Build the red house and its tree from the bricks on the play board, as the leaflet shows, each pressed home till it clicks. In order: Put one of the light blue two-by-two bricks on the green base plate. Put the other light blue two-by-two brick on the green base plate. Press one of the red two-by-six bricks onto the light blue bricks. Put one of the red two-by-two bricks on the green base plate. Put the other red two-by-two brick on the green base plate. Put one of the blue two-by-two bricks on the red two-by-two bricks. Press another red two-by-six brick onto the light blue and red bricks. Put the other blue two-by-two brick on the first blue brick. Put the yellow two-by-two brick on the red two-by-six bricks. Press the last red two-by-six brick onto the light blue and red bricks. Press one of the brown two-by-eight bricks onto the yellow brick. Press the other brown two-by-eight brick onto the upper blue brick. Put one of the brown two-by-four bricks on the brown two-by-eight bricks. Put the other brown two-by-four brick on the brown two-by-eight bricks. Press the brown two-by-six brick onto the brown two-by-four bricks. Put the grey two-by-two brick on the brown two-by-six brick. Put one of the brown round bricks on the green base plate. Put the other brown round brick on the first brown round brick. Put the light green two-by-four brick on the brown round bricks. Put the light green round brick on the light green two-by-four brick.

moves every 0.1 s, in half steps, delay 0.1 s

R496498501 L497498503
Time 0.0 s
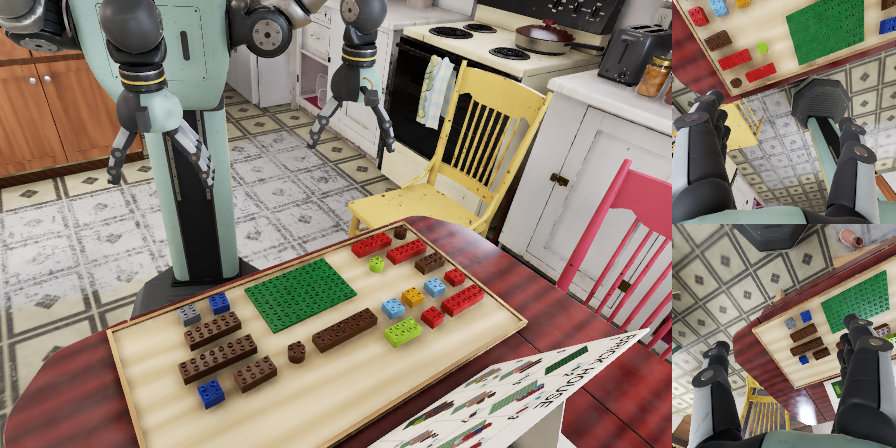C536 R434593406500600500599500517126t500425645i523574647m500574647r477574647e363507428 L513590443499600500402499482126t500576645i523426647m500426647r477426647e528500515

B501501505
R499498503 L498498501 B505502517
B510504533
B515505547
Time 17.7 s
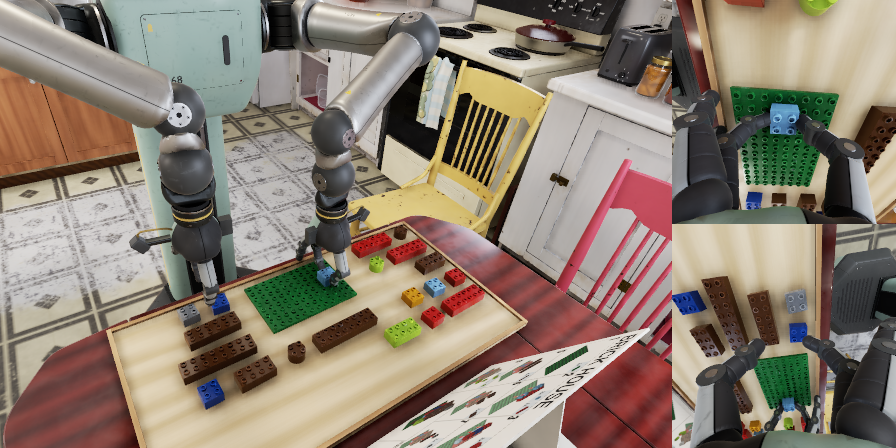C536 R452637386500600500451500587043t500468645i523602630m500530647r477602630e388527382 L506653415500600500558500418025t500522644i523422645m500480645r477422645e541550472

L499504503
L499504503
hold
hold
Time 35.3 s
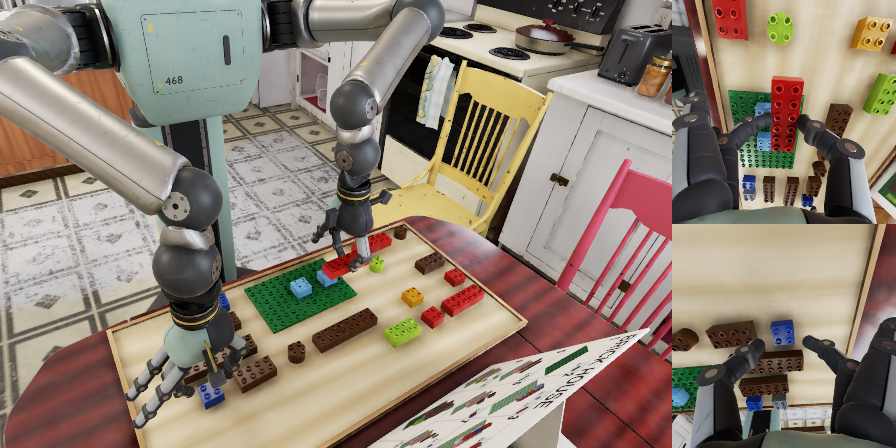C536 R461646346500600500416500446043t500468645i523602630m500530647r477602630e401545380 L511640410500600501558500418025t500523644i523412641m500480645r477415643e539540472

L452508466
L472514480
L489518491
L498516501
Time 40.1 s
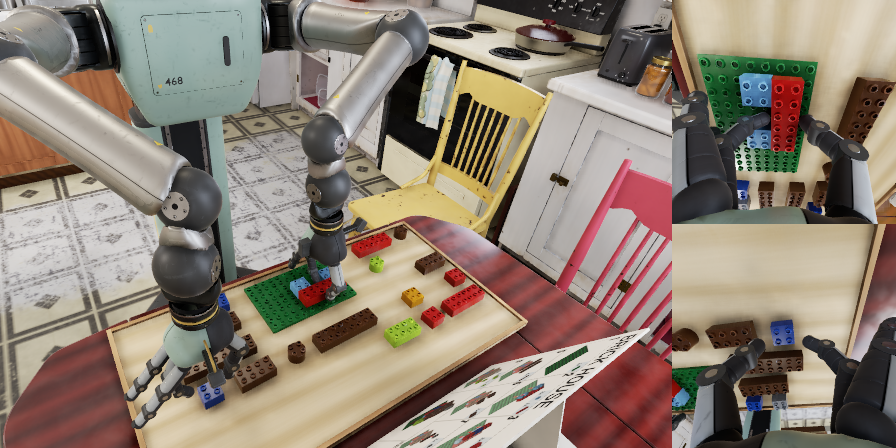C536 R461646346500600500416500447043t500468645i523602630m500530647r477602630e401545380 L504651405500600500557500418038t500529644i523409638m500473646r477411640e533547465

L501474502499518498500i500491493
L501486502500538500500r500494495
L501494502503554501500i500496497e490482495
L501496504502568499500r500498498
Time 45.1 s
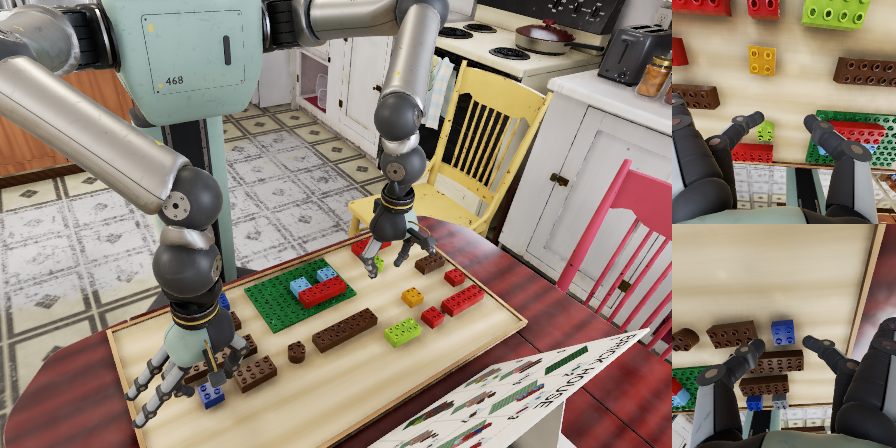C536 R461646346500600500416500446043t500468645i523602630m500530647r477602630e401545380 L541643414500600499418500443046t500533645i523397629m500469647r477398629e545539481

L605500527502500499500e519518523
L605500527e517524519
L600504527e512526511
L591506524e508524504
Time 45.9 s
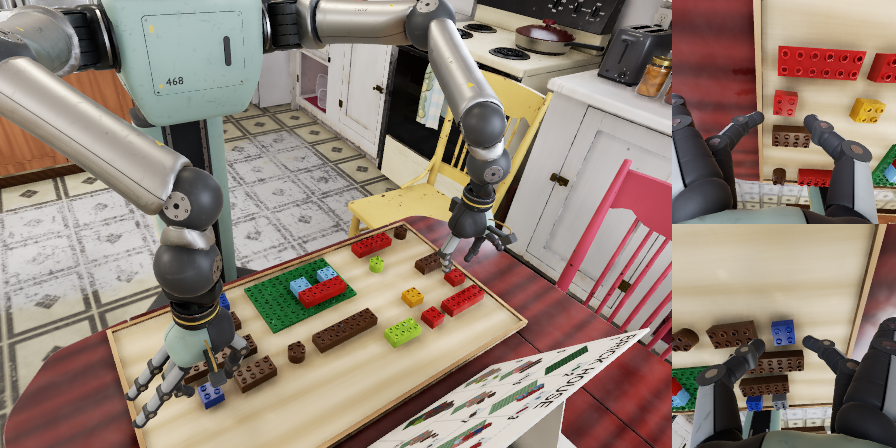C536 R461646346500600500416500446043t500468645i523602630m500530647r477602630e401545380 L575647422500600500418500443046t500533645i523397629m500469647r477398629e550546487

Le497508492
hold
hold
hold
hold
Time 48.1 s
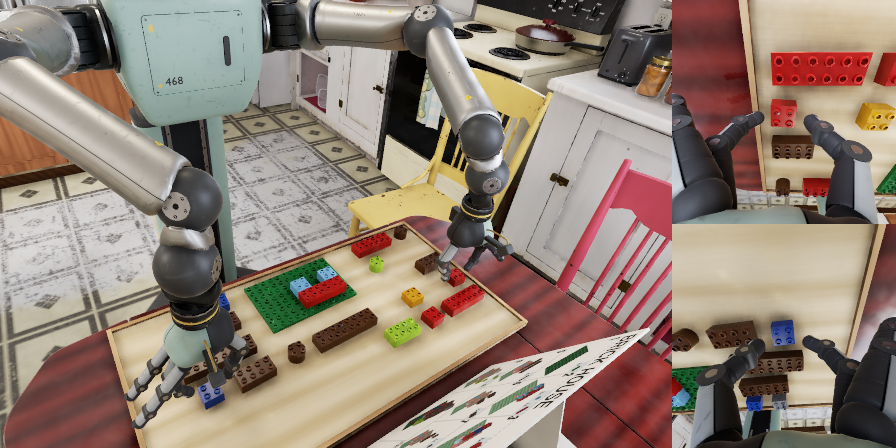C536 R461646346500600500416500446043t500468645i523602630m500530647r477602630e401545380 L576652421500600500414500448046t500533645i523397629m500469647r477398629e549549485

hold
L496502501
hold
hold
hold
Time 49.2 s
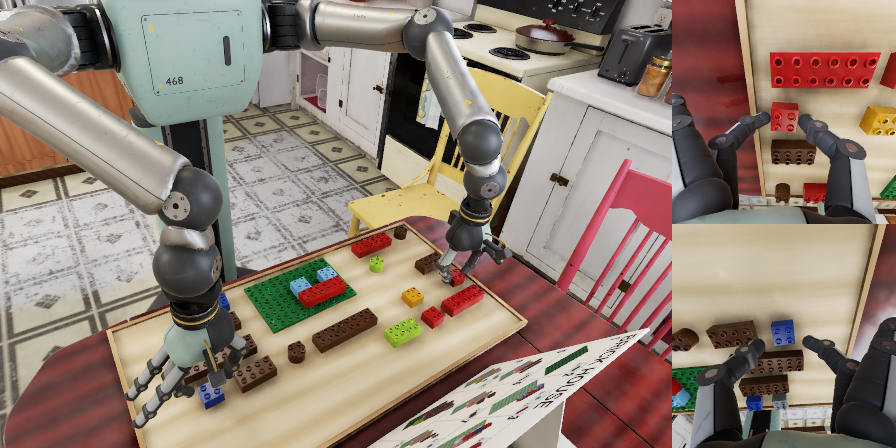C536 R461646346500600500416500447043t500468645i523602630m500530647r477602630e401545380 L575654421500600500414500448031t500526645i523397629m500477647r477398629e549550484

Lt500499500m500501500
Lt500490497i500501501m500515495r500503502
Lt500480493i500503502m500529487r500505504
Lt500475489i500505504m500536481r500506505
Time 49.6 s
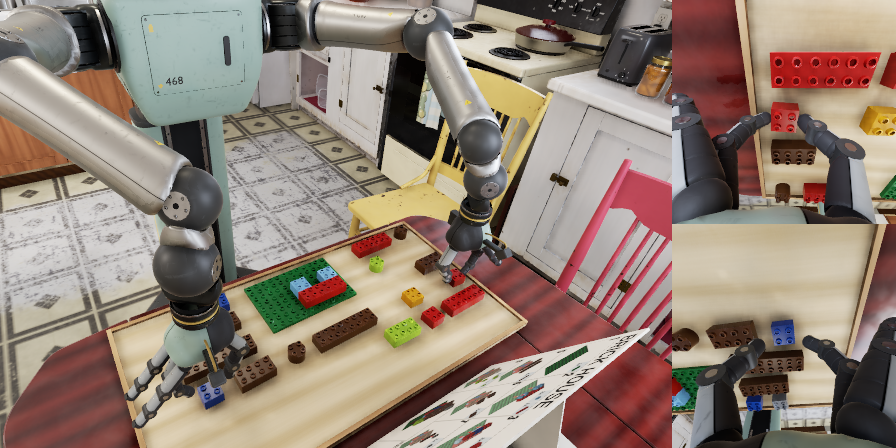C536 R461646346500600500416500446043t500468645i523602630m500530647r477602630e401545380 L575654421500600500414500448027t500524645i523401632m500479646r477401632e549550484

L496490501i500507505m500534482r500505504
L492476503t500475489i500506505m500535482r500504503
L473464503t500476490i500507505r500503502
L444458502i500507504m500536482r500503502
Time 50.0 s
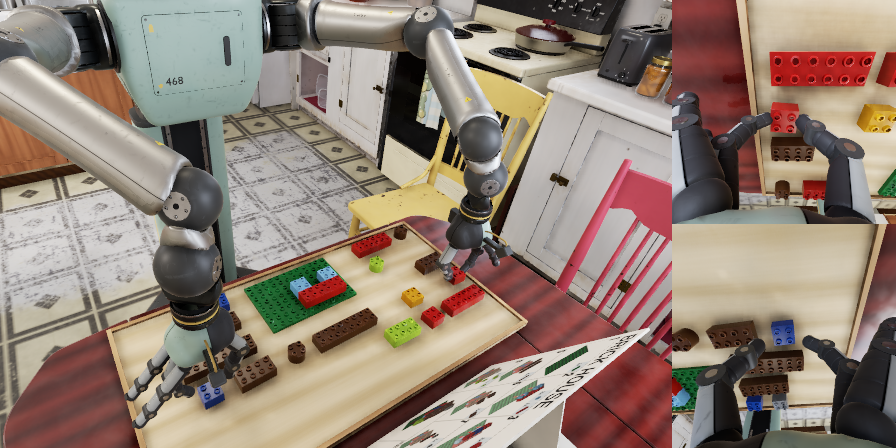C536 R461646346500600500416500446043t500468645i523602630m500530647r477602630e401545380 L574651421500600500414500448025t500522644i523407637m500480646r477408638e550547486

L415458504500498500500
L398466504500496500500i500505503r500503502
L389474504500496500500i500506503
L385480504500496500500
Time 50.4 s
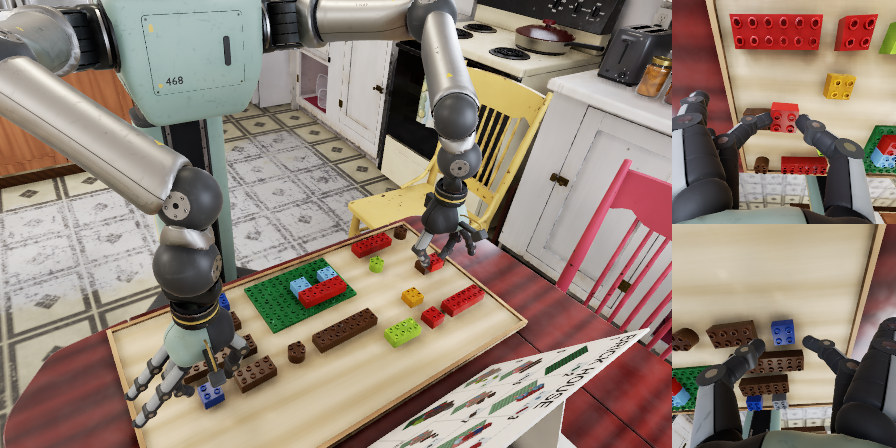C536 R461646346500600500416500447043t500468645i523602630m500530647r477602630e401545380 L556643421501600500415500447025t500522644i523414641m500480646r477411640e551541490

L383486504
L383490504501496502500i500504502
L381494505501496502500
L381496505500496500500
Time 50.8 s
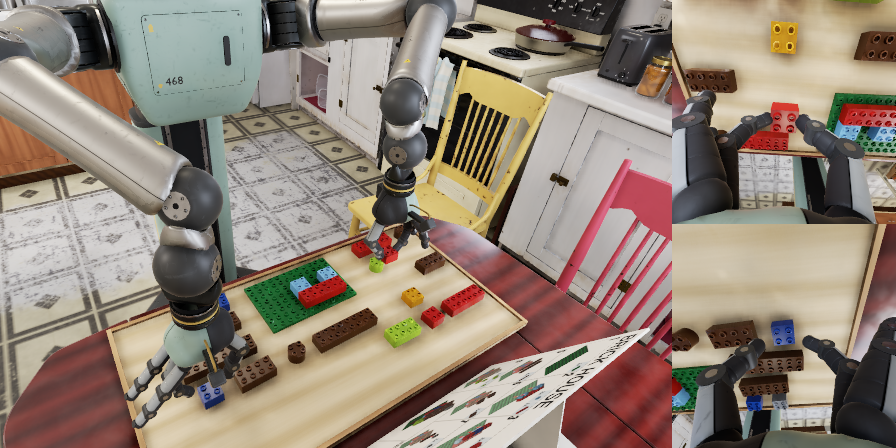C536 R461646346500600500416500446043t500468645i523602630m500530647r477602630e401545380 L531640422500600500417500444025t500522644i523420644m500480646r477413641e548540486

L389498504e475498458
L400500505501498502500e473498459
L418504503
L439508502
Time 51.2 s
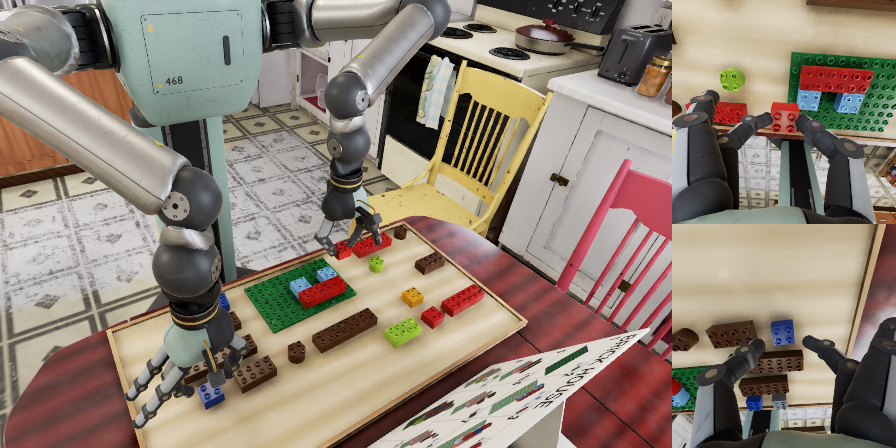C536 R461646346500600500416500446043t500468645i523602630m500530647r477602630e401545380 L508640422501600500418501443025t500522644i523422645m500480646r477413641e543540478

L463512502498500501500
L484518503
L497518503
L501512502
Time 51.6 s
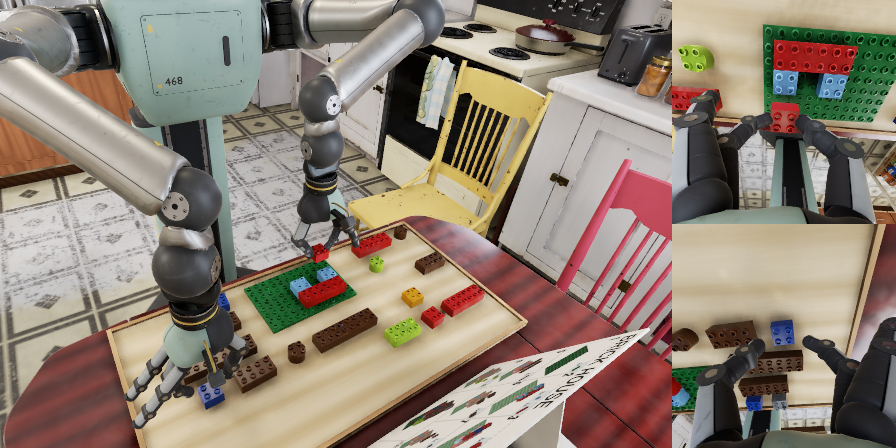C536 R461646346500600500416500446043t500468645i523602630m500530647r477602630e401545380 L501644422500600500418500442025t500522644i523422645m500480646r477413641e542542475

hold
hold
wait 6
L501500502
hold
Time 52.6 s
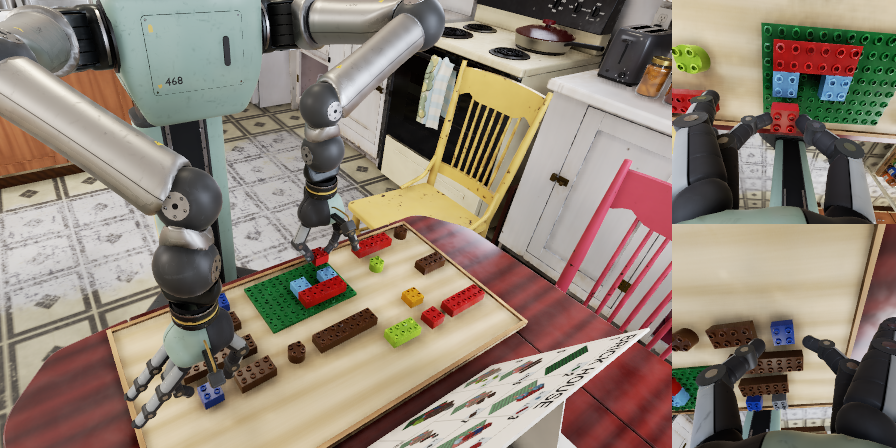C536 R461646346500600500416500447043t500468645i523602630m500530647r477602630e401545380 L501645422500600500418500443025t500522644i523422645m500480646r477413641e542543475

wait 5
L501502502
L501508502
L501514502
L498520501
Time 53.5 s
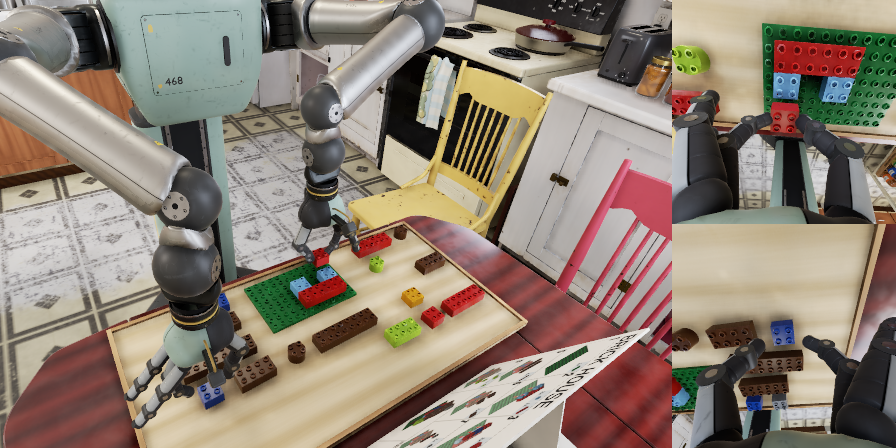C536 R461646346500600500416500446043t500468645i523602630m500530647r477602630e401545380 L501647422500600500418500442025t500522644i523422645m500480646r477413641e542544475

L499518498
L501512497
L502508499
L501508502
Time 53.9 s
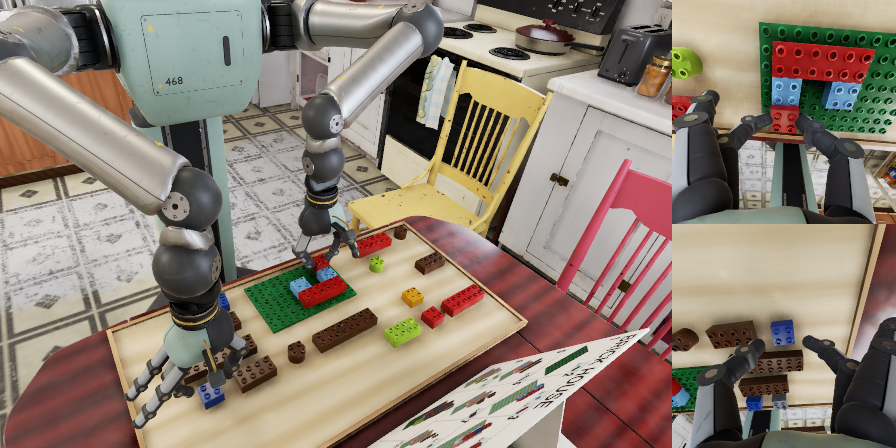C536 R461646346500600500416500446043t500468645i523602630m500530647r477602630e401545380 L502650422500600500418500442025t500522644i523422645m500480646r477413641e542546474

L499506503
L498506501
L499508503
L499510503
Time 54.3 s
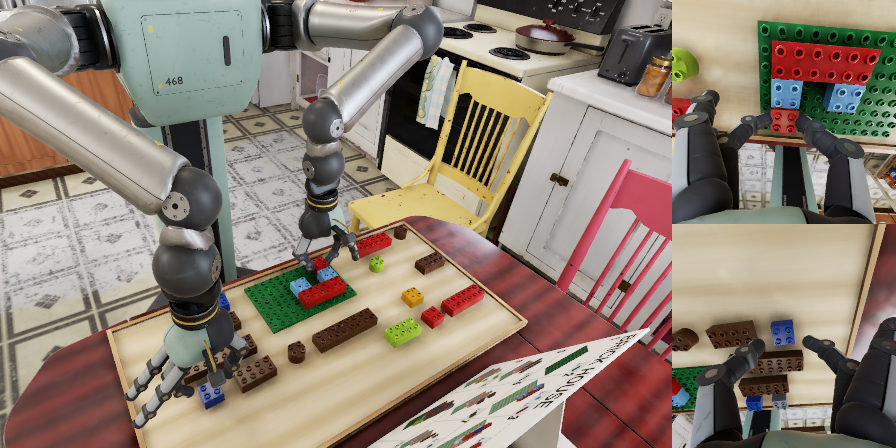C536 R461646346500600500416500446043t500468645i523602630m500530647r477602630e401545380 L502652422500600500418500442025t500522644i523422645m500480646r477413641e542547473

L499516503
L501520502
hold
hold
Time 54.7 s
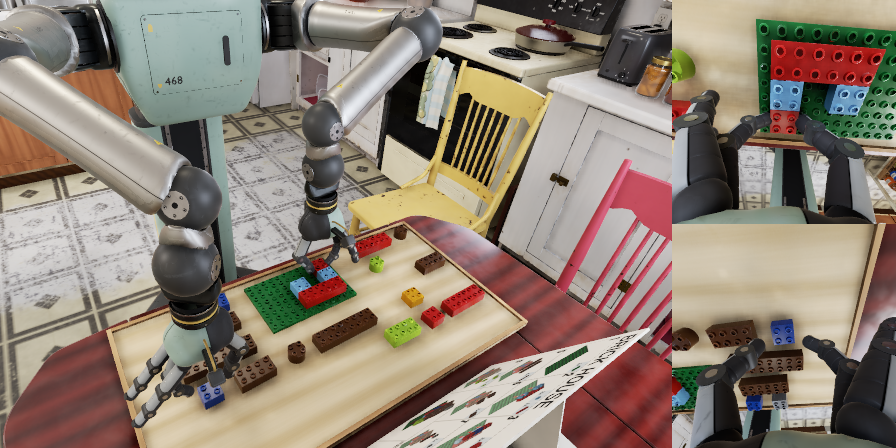C536 R461646346500600500416500446043t500468645i523602630m500530647r477602630e401545380 L502653422500600500418500443025t500522644i523422645m500480646r477413641e541548473

L501508502
L501504502
L501504502
hold
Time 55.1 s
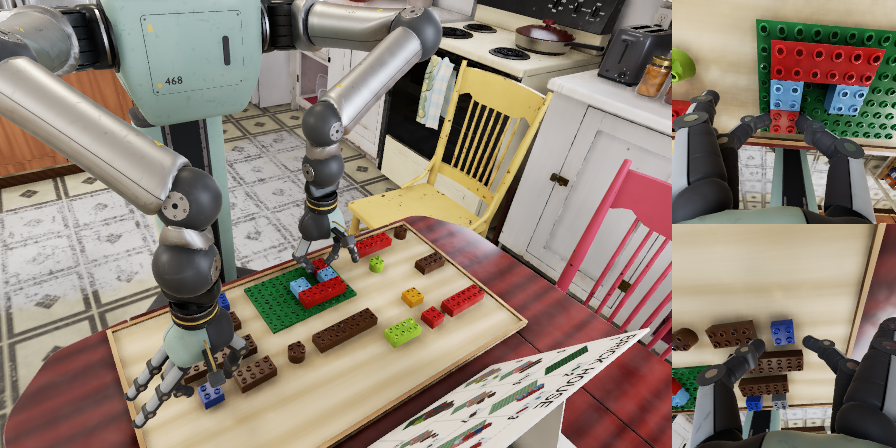C536 R461646346500600500416500446043t500468645i523602630m500530647r477602630e401545380 L502653422500600500418500443025t500522644i523422645m500480646r477413641e541548473

hold
L501502502t500488496m500520493
L501500502t500499500m500501500
Lt500501500m500499500
hold
Lt500501500
L499498503m500500499
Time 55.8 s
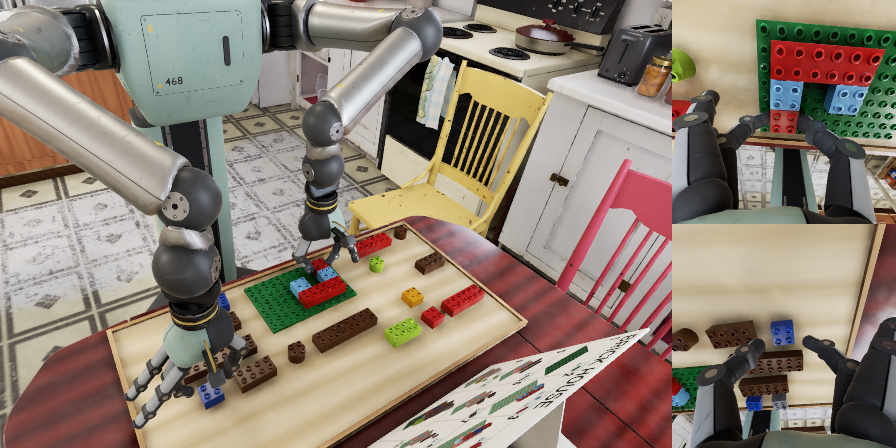C536 R461646346500600500416500447043t500468645i523602630m500530647r477602630e401545380 L502653422500600500418500443029t500524644i523422645m500477646r477413641e541548473

L499496503t500505500i500498499m500496500r500499499
L501492502t500507500i500487493m500493500r500492494
L501480502t500507500i500484490m500493501r500489492
L504468499500498500500t500504500i500484489m500496500r500490492
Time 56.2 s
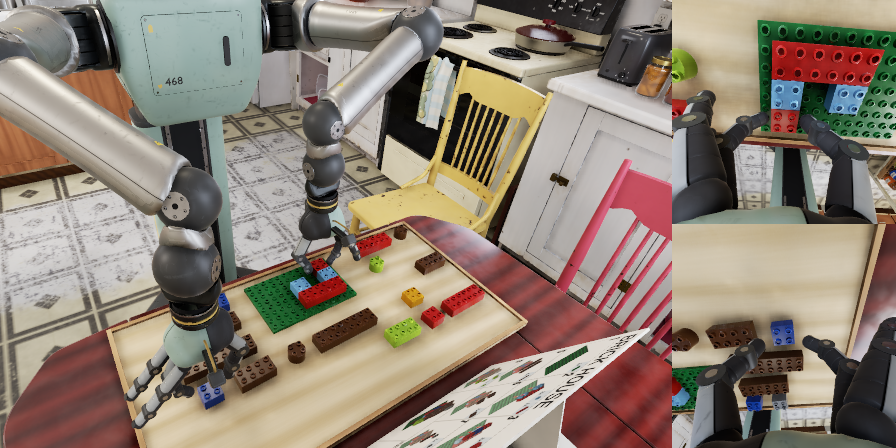C536 R461646346500600500416500447043t500468645i523602630m500530647r477602630e401545380 L502651422500600500418500442040t500530644i523412640m500472646r477407637e542547474

L527466486500488500500t500501500i500487491m500499500r500492493
L552472474500472500500i500492494r500494495
L568480464500452500500i500494496
L573488460500434500500
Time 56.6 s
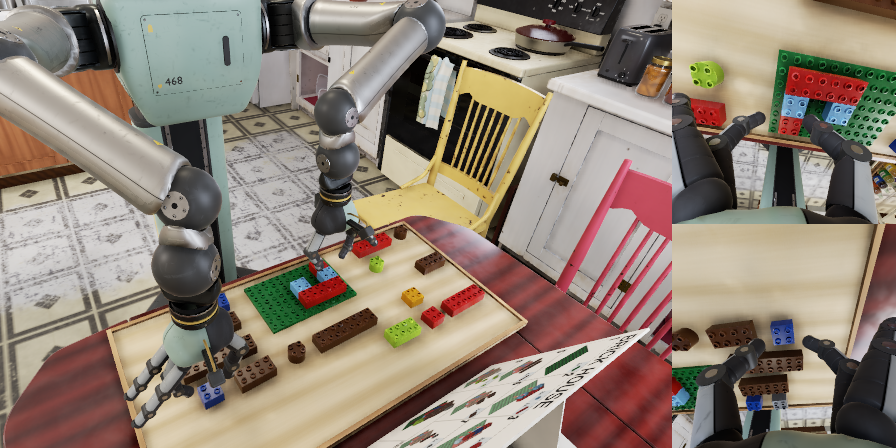C536 R461646346500600500416500447043t500468645i523602630m500530647r477602630e401545380 L512645416500600500432500427043t500531644i523400631m500471646r477398629e543545476

L574492462499426498500
L572494463499426498500i500499499e492498490
L570496463497424499500e486492484
L570496463497426499500e484504478
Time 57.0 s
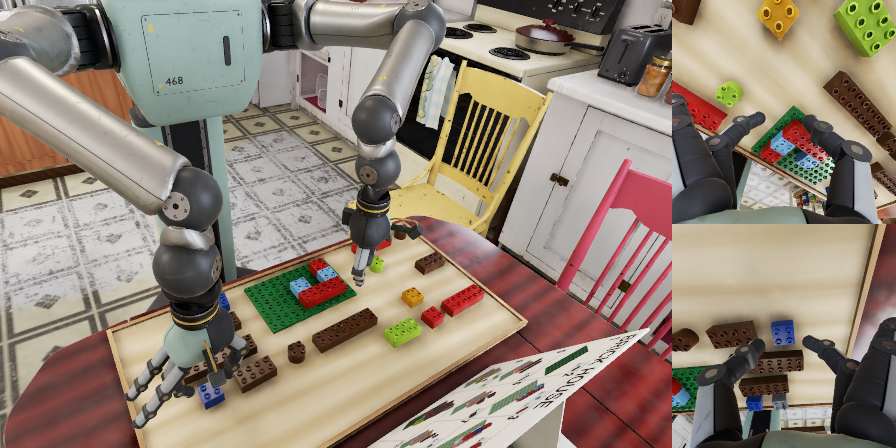C536 R461646346500600500416500446043t500468645i523602630m500530647r477602630e401545380 L528644408500600500482500402043t500531644i523398629m500471646r477398629e542545475

L574496462499424498500
L572498463499426498500
L570502463499428498500
L571502461497430499500
